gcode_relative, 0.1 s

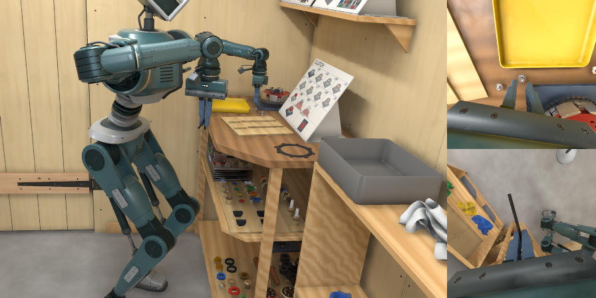R 382 -356 1027, 0 0 -100, -99 -13 0, 4. L 344 489 898, 0 0 -100, -16 99 0, 19. Base. Camera 758 -1472 1388, -25 90 -35, 95 30 7

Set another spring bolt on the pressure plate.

T1 G91 G1 X0.0 Y0.0 Z0.0 A0.0 B0.0 C0.0 S0.5
T2 G91 G1 X0.6 Y0.4 Z-5.4 A0.0 B0.0 C3.0 S18.5
